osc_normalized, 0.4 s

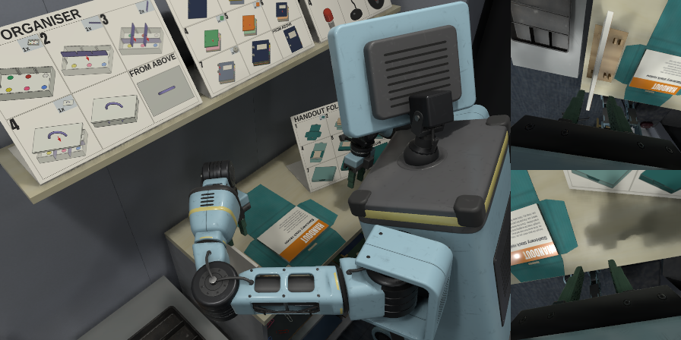R 309 -281 136, 1 6 -100, -21 -98 -6, 45. L 477 181 213, -18 4 -98, -23 -97 1, 41. Base. Camera -23 752 1063, 46 -63 -63, -84 -54 -6

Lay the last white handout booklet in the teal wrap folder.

[0.000, 0.000, 0.000, 0.000, 0.000, 0.000, 0.18, 0.000, 0.000, 0.000, 0.000, 0.000, 0.000, 0.26, 0.036, -0.011, 0.009]
